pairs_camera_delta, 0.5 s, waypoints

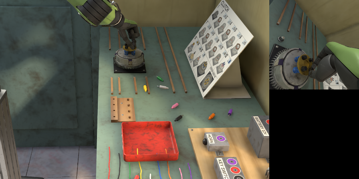R -5 -190 1649, 38 85 36, 41 -51 76, 0, tips 16 36 124, 16 57 125, 6 44 64, -10 42 56. Base. Camera 814, 3 -85 -53

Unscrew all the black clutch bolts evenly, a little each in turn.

position x=-1 y=+1 z=+0 rotation rx=-0.2 ry=-30.1 rz=-28.8 thumb thumb_x=+0 thumb_y=+8 thumb_z=-2 index index_x=+1 index_y=-6 index_z=-2 middle middle_x=+0 middle_y=+1 middle_z=-1 ring ring_x=+0 ring_y=+1 ring_z=+0 | base forward=+0 left=+0 turn_left=+0.0
